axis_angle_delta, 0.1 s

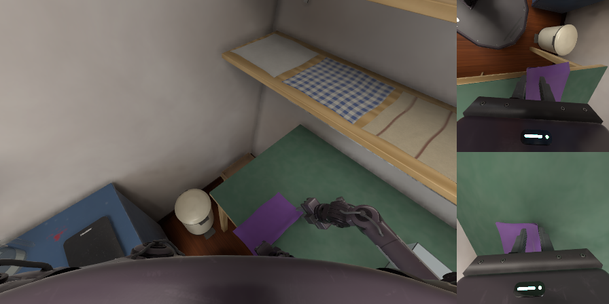R 368 -315 32, 31 22 -93, -72 -58 -38, 26. L 214 -123 33, 31 21 -93, 72 58 38, 26. Base. Head 0 54. Camera 126 -4 822, 58 0 -81, 0 -100 0

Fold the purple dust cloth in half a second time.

right position: -0.1 1.8 2.5; rotation: -0.83 0.29 -0.47 5.3; gripper: 3.1
left position: 0.7 1.7 2.9; rotation: -0.60 0.65 -0.47 3.2; gripper: 2.9
base: 0.0 0.0 0.0
head: 0.2 0.0
